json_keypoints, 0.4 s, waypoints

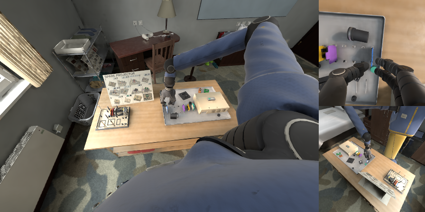R 618 -353 910, 0 0 -100, 33 94 0, 14, tips 0 -19 176, 15 18 178, -15 18 178. Base. Head -26 53. Camera 123 -40 1644, 54 -26 -80, -43 -90 0
{"arm": {"points": [618.2, -353.6, 1029.7, 612.4, -369.5, 909.7, 623.7, -337.1, 909.7], "thumb": [0.0, -18.6, 176.2], "index": [15.2, 18.4, 177.8], "middle": [-15.2, 18.2, 178.1]}, "base": [0.0, 0.0, 0.000], "head": [-0.446, 0.920]}

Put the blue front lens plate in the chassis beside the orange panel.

{"arm": {"points": [610.7, -350.6, 985.9, 605.0, -368.4, 865.9, 616.9, -334.0, 865.8], "thumb": [0.0, -20.5, 176.1], "index": [15.2, 18.6, 177.7], "middle": [-15.2, 17.8, 178.3]}}
